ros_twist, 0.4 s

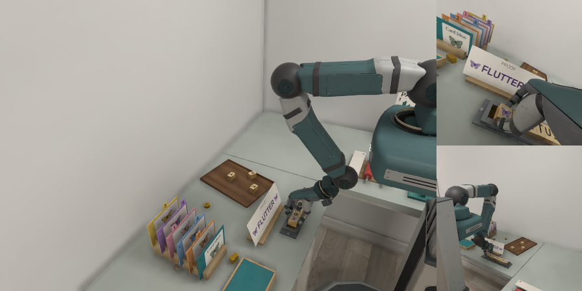R 334 73 38, 7 27 -96, 98 -19 2, 14, tips 16 28 124, 15 68 125, 6 45 63. Camera 146 840 847, 45 -71 -54, -86 -50 -6

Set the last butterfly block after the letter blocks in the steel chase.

twist: {linear: {x: 0.005, y: -0.012, z: -0.009}, angular: {x: -0.05, y: 0.09, z: 0.00}}
gripper: {position: 0.000}
thumb: {thumb_x: 0.000, thumb_y: 0.000, thumb_z: 0.000}
index: {index_x: 0.000, index_y: 0.000, index_z: 0.000}
middle: {middle_x: 0.000, middle_y: 0.000, middle_z: 0.000}
